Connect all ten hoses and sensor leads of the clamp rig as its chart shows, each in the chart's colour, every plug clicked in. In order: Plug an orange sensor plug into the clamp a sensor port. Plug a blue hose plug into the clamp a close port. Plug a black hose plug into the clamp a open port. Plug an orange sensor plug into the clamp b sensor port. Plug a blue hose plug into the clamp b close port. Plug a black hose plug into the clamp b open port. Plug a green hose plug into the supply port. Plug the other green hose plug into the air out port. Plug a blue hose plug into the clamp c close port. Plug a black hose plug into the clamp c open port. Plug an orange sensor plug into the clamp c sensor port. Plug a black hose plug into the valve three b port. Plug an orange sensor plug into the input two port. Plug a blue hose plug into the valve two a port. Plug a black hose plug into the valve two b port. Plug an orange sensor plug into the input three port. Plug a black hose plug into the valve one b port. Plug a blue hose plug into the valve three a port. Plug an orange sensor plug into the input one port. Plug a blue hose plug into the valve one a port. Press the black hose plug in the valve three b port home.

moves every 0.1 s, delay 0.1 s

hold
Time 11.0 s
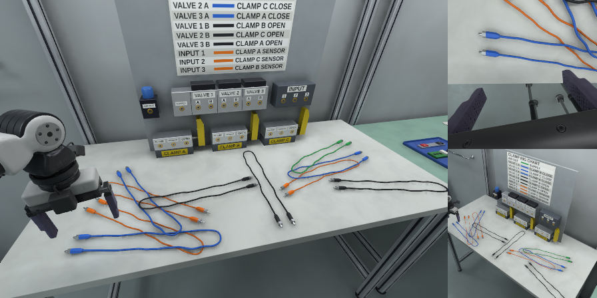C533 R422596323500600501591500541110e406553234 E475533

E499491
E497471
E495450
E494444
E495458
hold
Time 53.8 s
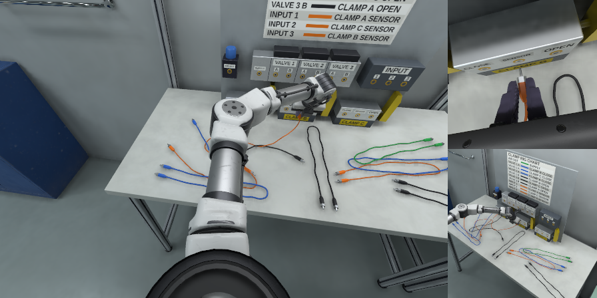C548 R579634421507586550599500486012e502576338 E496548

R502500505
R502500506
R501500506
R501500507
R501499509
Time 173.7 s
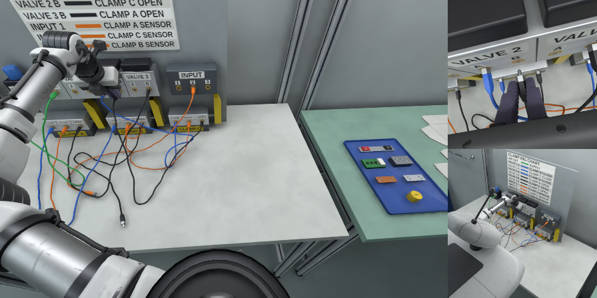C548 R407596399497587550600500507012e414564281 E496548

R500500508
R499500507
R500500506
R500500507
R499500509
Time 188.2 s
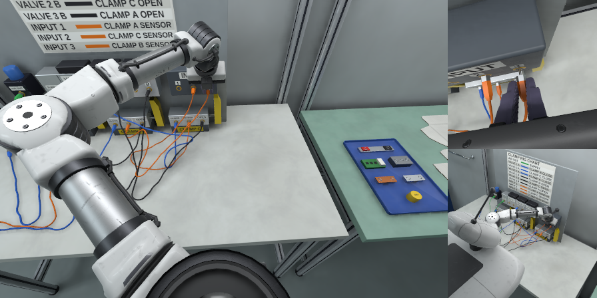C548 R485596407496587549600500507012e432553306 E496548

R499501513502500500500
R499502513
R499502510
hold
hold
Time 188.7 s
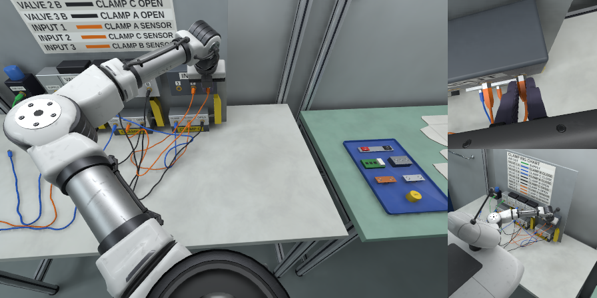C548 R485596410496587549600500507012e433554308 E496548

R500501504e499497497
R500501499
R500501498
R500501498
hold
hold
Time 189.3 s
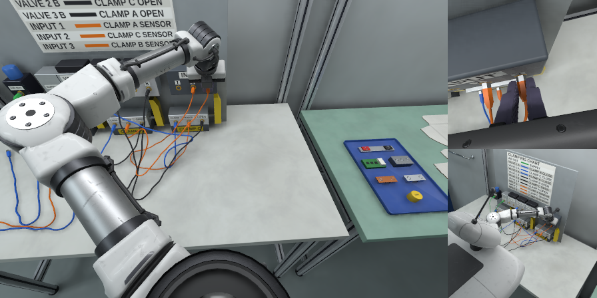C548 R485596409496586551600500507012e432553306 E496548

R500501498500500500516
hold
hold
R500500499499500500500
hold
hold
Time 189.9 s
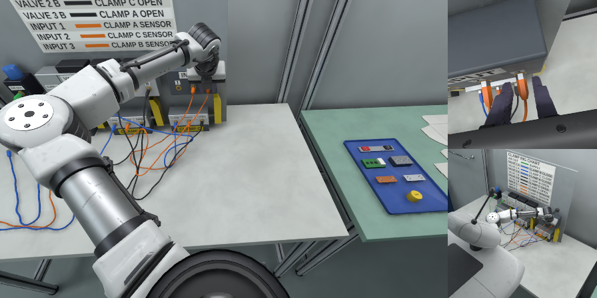C548 R485596408496586551600500507028e432553306 E496548

R500496496
R501490488
R502485477500504500500
R504482465500512500500e482493474
R505487457500523500500e475502467
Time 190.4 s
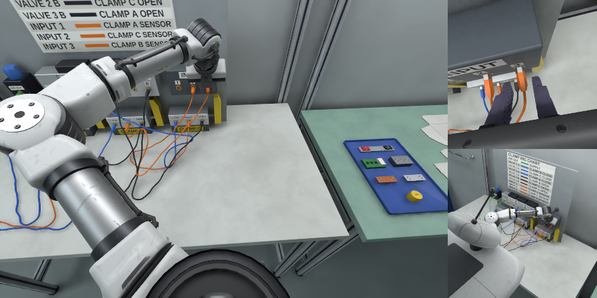C548 R485593404497586551600500505028e430551303 E496548

R507498455500533500500e471517465
R508510456499540500500e471532468
R509517457499543500500e475541473
R508521458499544500500e480542477
R507524458500544499500e486543482
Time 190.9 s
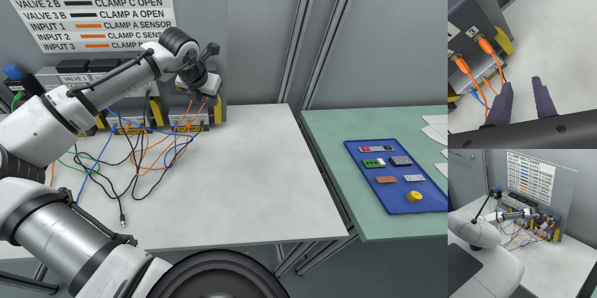C548 R488593382524586545588501452028e417561287 E496548

R507525459500544499500e490542486
R506527458500544500500e494540490
R506527459499544500500e498535496
R504528458499544500500e501532499
R504528458499544500500e502527501
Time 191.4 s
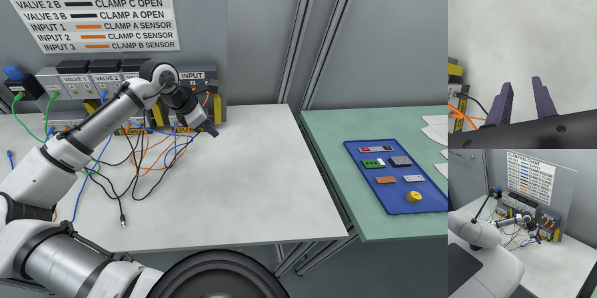C548 R491606362548586516531501405028e413581281 E496548

R503526458500543501500e503522502
R502527458500543501500e504521504
R501527459500544501500e504517505
R500527460499543500500e505514507
R499526461499542500500e502498506
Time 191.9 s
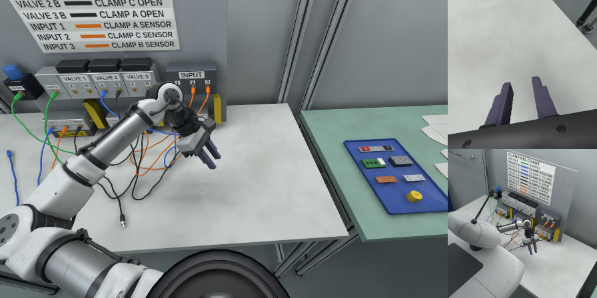C548 R492619341546587480458501409028e414592282 E496548

R499525464500539500500e501485507
R498522468500534501500e499477506
R499519474500525500500e500490503
R499516479500515500500e499499498
R500511486500507500500
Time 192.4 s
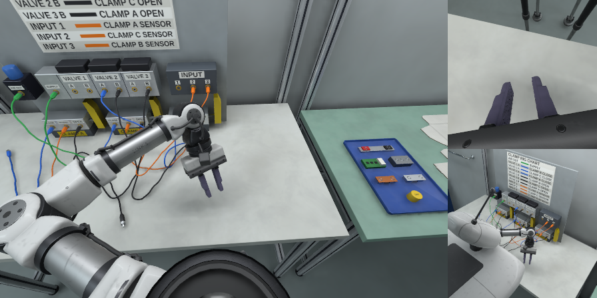C548 R491631324525586456413500451028e415588284 E496548

R500506493
hold
hold
hold
B500502500
B500505500
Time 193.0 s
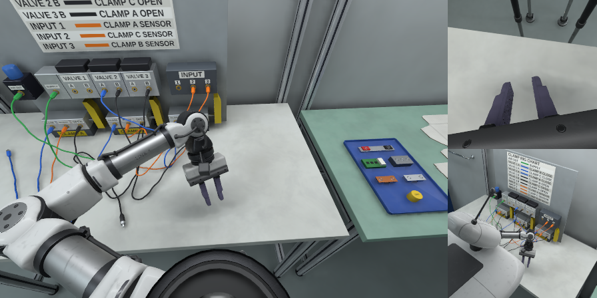C548 R491634320522586455410500456028e414589283 E496548

B501510500
B501516500
B501522500
B501528500
B501532500
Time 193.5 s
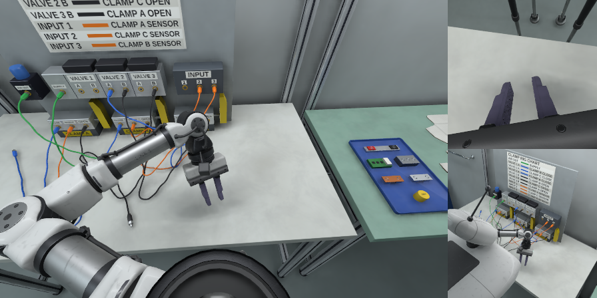C548 R491634320522586455410500456028e415589283 E496548

B502536500
B502539500
B502542500
B502544500
B502545500
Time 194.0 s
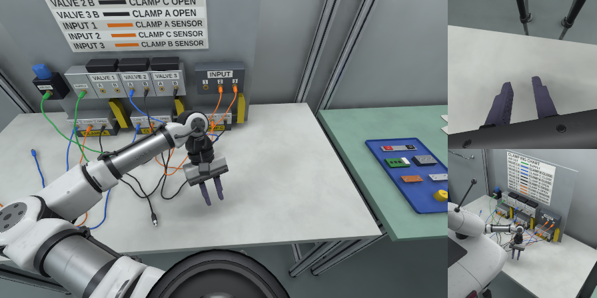C548 R491634320522586455410500456028e416589283 E496548

B502546501
B502546501
B502545500
B502543500
B502541500
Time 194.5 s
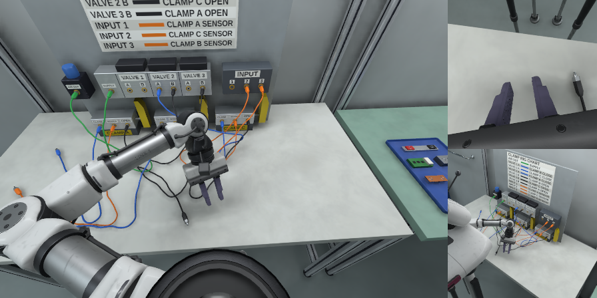C548 R492634320522586455410500456028e417589283 E496548

B502538500
B501534500
B501530500
B501525500
B501520500
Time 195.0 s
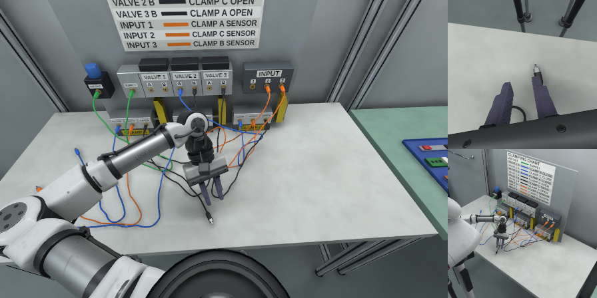C548 R492634320522586455410500456028e414589283 E496548

B501514500
B500508500
hold
hold
hold
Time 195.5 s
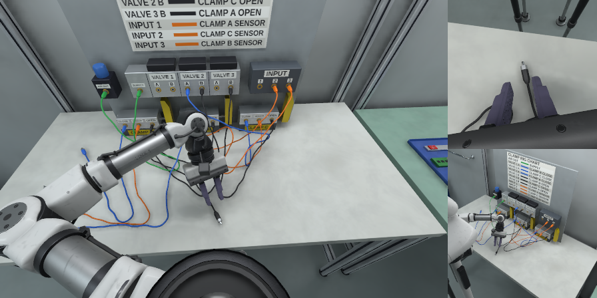C548 R491634320522586455410500456028e414589283 E496548

hold
hold
R501506497
R502513493
R503520490500499500500
R503522489
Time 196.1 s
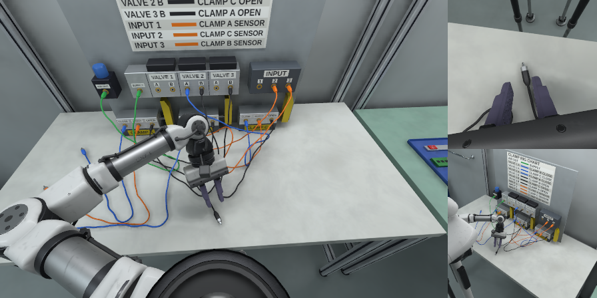C548 R492636319522586455410500456028e414590282 E496548

R503523490501499500500
R503522491e499510492
R502518493e499506494
R501513496
R501507498
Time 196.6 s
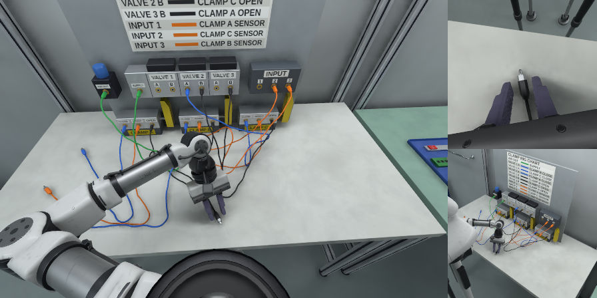C548 R493648314523587456411500455028e414596278 E496548

hold
R500500500
R500500500500500500472
hold
R500500500
hold
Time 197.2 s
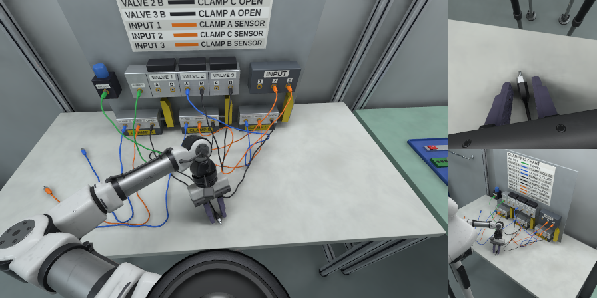C548 R493649314523587456411500455026e414597278 E496548

hold
hold
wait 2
R499490501
R498479503500498500500
R496466510500488500500
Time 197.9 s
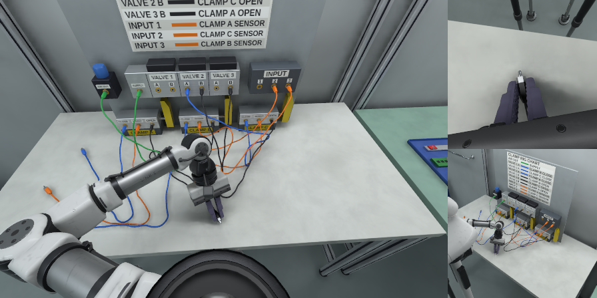C548 R493647314523587456411500455012e414596278 E496548

R494459517499477500500e492480488
R490458525499467500500e490478481
R487462532500461500500e491481478
R484466538500457499500e492485476
R481468541500457499500e493483478
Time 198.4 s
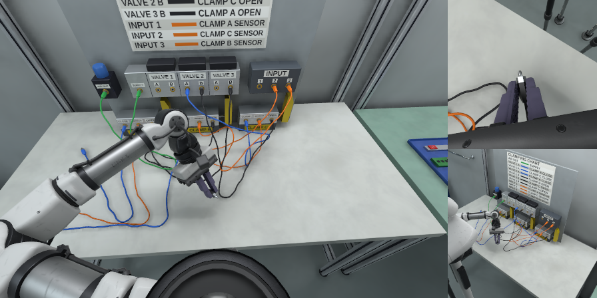C548 R489627325540587472443500418012e410587272 E496548

R480471542500457500500e495483482
R479473543500457500500e497480487
R478475544500457500500e497477487
R476475545500457500500e498476490
R475473545500457500500e500472494
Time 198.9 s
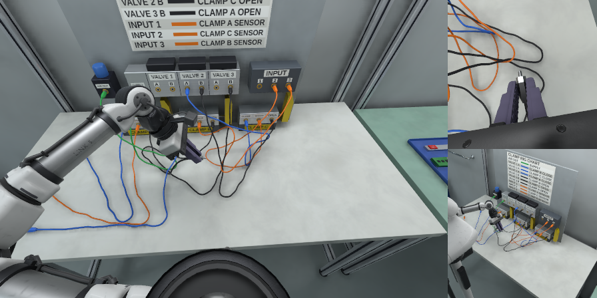C548 R479613347549587507514500401012e408577264 E496548

R475474544500457500500e502469498
R474476543500457500500e504465500
R473476543500457500500e507461505
R474478544500457501500e510458510
R474479545500457501500e515457519
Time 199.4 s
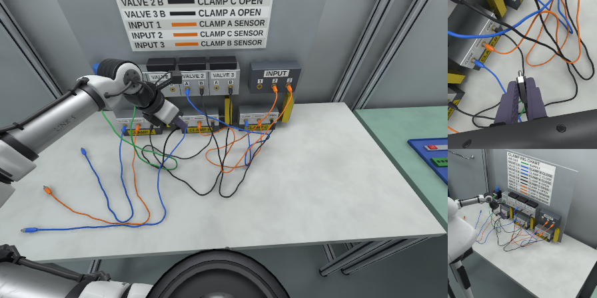C548 R466600369532587538577499437012e409561263 E496548

R476483546500458501500e516465525
R477488545500459500500e515481533
R482495543500466500500e512500538
R487501539500474501500e512506538
R493506532500485501500
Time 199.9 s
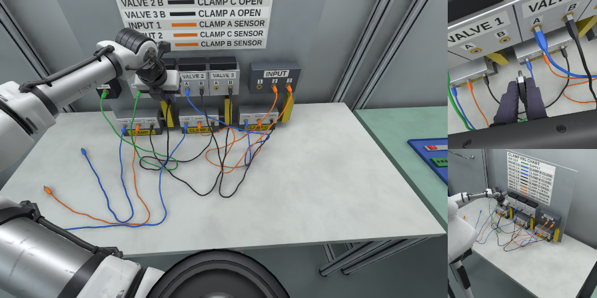C548 R455594391502587550600499498012e416549277 E496548

R496507523
R498506512
hold
hold
hold
hold
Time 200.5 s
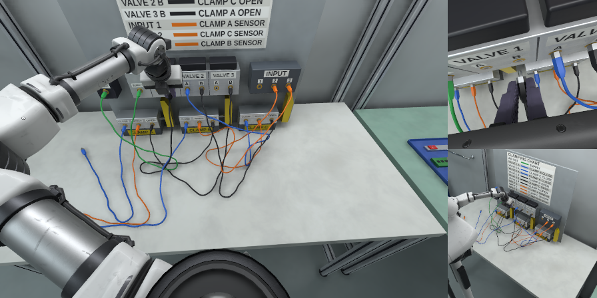C548 R454596399497587550600500507012e419551287 E496548

R501500504
R501500508500500501500
R501501509
R499501507
R499500506
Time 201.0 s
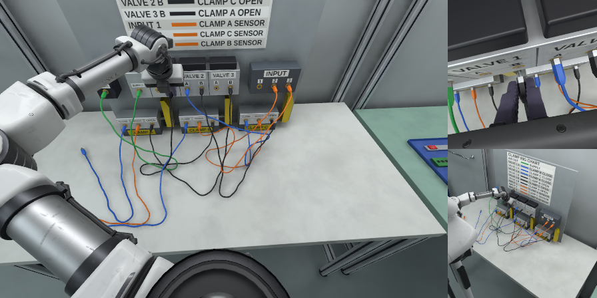C548 R454596401496587550600501507012e420552289 E496548

R499499507
R500500508
R499500509
R499500511502500500500
R499501513503500500500e503500505
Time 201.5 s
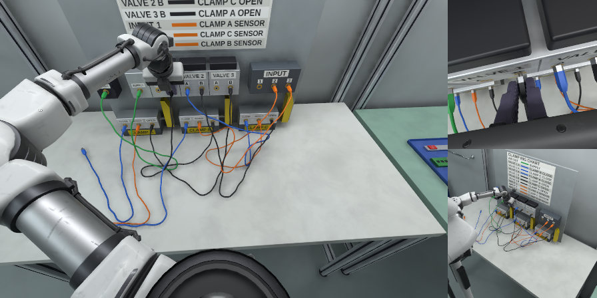C548 R454596404496587548600501507012e422553292 E496548

R499501512
hold
hold
R499500503
R500500499
R500500498
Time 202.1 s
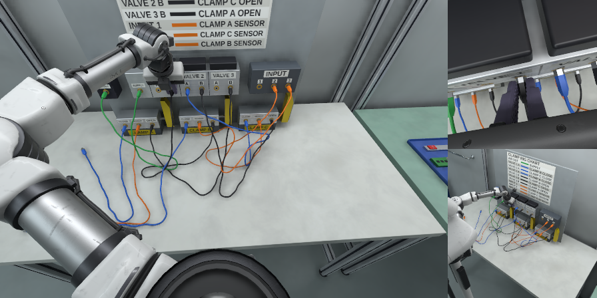C548 R454596405496587549600500507012e422552293 E496548

R500500498
hold
hold
R500500498500500500516
hold
hold
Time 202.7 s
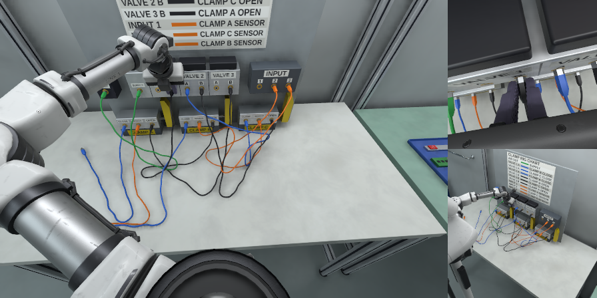C548 R454596405496586552600501507012e421552291 E496548

hold
hold
hold
R500497496
R501490489
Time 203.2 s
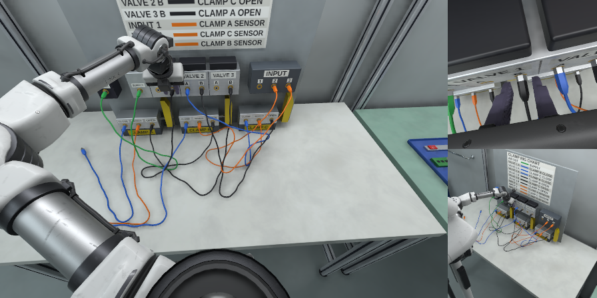C548 R454596404496586551600500507028e421552291 E496548

R498481478
R494473468500499500500
R480474463500496500500e486497466
R462483464499492500500e484504463
R445495470499489500500e485508464
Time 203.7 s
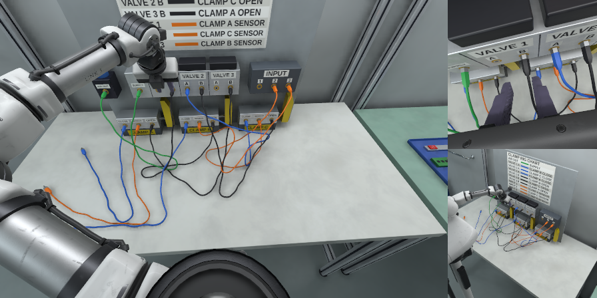C548 R451587393495586551600501509028e417549280 E496548

R437502477499487500500e489505467
R434506484500486499500e492505474
R433508489500486499500e494506482
R432508492499486500500e495508488
R432509493499486500500e497506493
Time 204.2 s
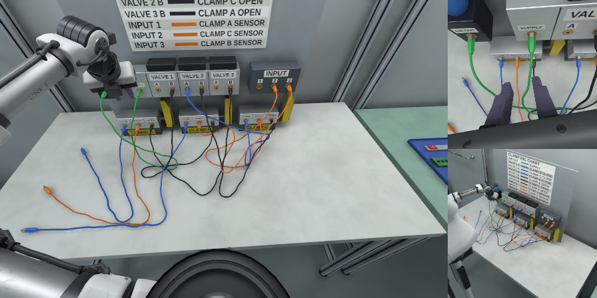C548 R421587382485586549595500530028e412552265 E496548

R434513493499487500500e497508495
R437520493500487500500e496513497
R442529494500488501500e496516499
R446538494500489501500e496519501
R453546495500490501500e496522503
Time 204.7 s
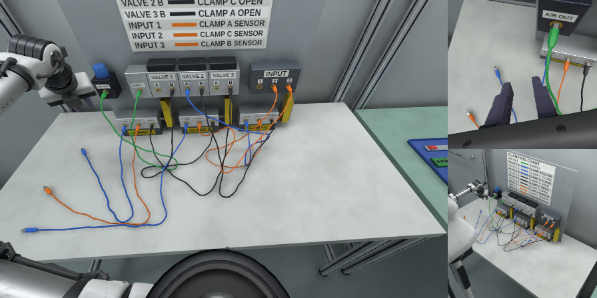C548 R386597378474587543585500552028e410560264 E496548

R461553496500492500500e496526504
R469557499500493500500
R474560500500495500500
R478556502500496501500
R482549503e501524510
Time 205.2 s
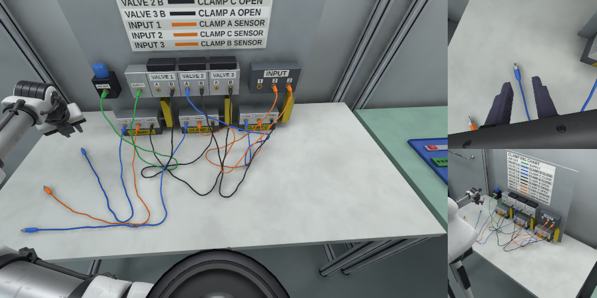C548 R369621377470587539579500562028e409571266 E496548

R488539504500499501500
R492529503500499500500
R495518502
R497508501
hold
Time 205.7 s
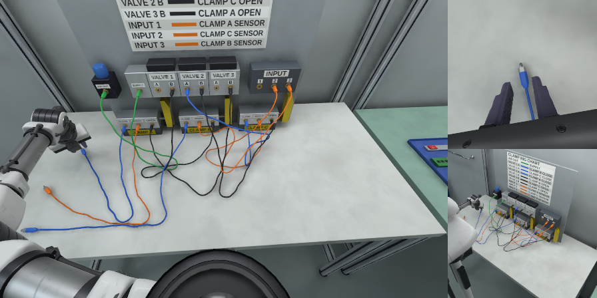C548 R362640378468587538577500564028e409581270 E496548

hold
R498504504
R496510507500499500500
R495515509
R496517508500499500500
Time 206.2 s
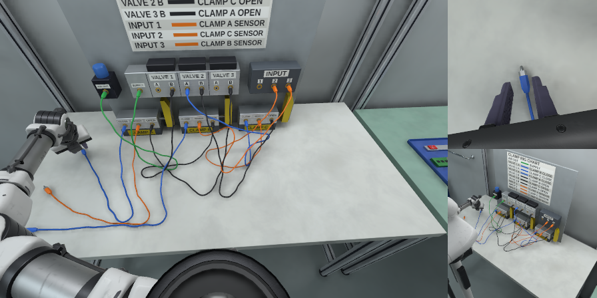C548 R361643380468587538576500565028e410583272 E496548

R496515505
R498511503
R499505501
hold
hold
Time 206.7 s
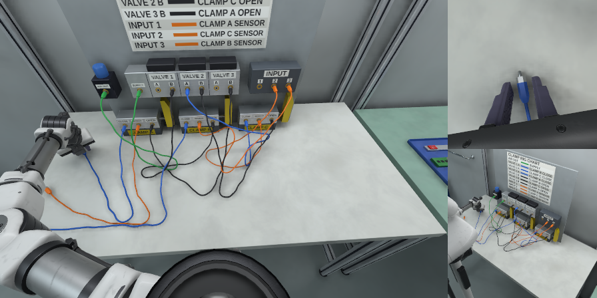C548 R360648382468587538576500565028e411586276 E496548

R499500500500500500471
hold
R500500500
hold
hold
hold
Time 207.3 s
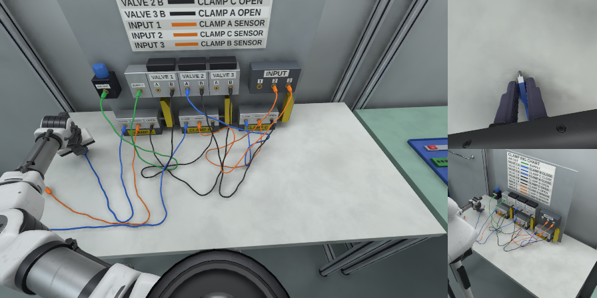C548 R360648382468587538576500565012e411586276 E496548

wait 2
R501490498e498491498
R501477497
R503459494
R506449493
R512440492500501500500e496466484
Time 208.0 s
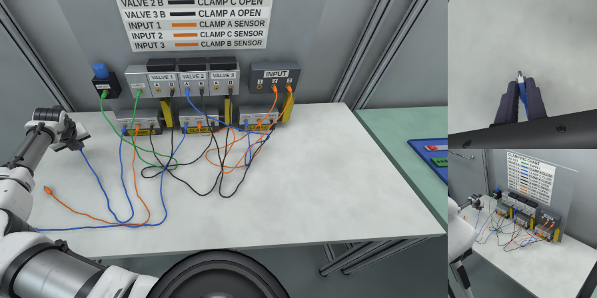C548 R361637380468587538576500565012e410582274 E496548

R519438492500503500500e497464484
R527439493500505500500e499465482
R535443496500506499500e500471487
R542447500500506499500e502473491
R548451503500507500500e504472494
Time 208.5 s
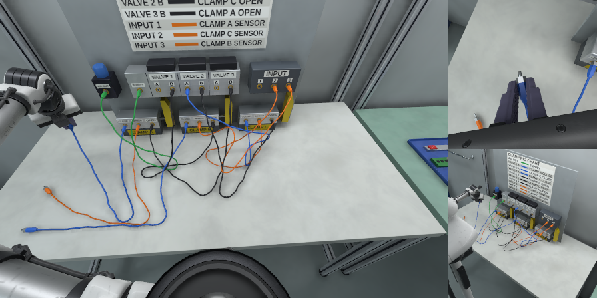C548 R373608377470587540580500560012e409566265 E496548

R552457504500507500500e505474497
R556462505500508499500e505478500
R562474506500509499500e505482502
R567486506499510499500e504488503
R569495506499510499500e504491507
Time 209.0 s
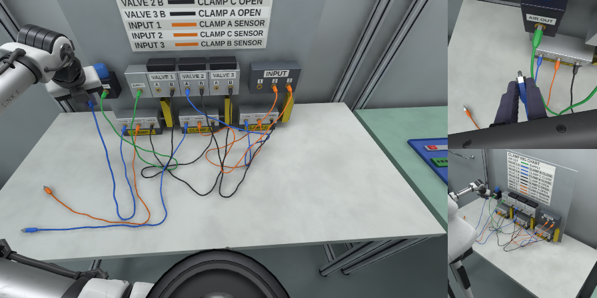C548 R401589379475586544587500549012e411553264 E496548

R569497507500509499500e504493510
R569500506500509500500e505493513
R570500506500510500500e507492517
R569499506500510500500e508493520
R569499506500510499500e509494523
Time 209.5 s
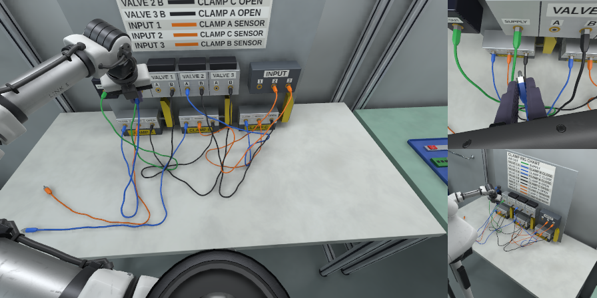C548 R436589382483587547594501534012e414549269 E496548

R569499505500510499500e510495526
R569500505500510499500e510507533
R569500507500509500500e512510538
R568501509499509500500e517505540
R566503515499509500500e523497541
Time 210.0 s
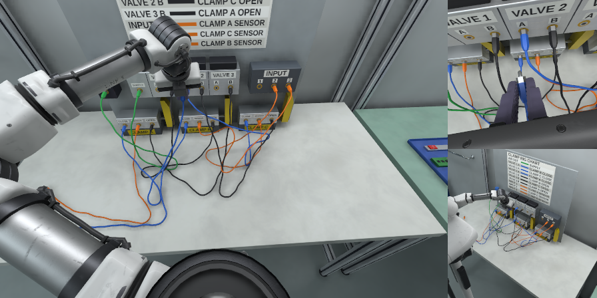C548 R470588385491587549598500518012e419549283 E496548

R560506521500509500500e526499542
R543511529500507500500e524505538
R525515532e520508531
R510516529500501499500
R502513522
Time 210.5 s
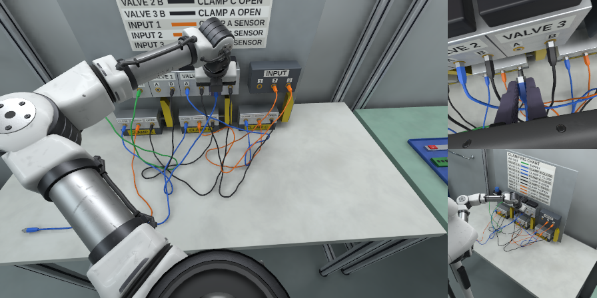C548 R493593397496587549600500507012e431550303 E496548

R499507512
hold
hold
hold
hold
hold
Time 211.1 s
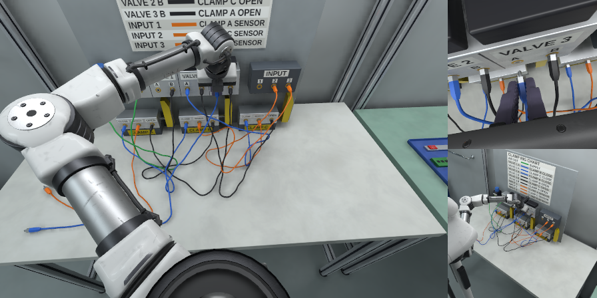C548 R492596402497587549600500507012e433553307 E496548

hold
R500500500
R500500501
R499501504
R499501507501500501500
R499501508
R500500507
R500500506
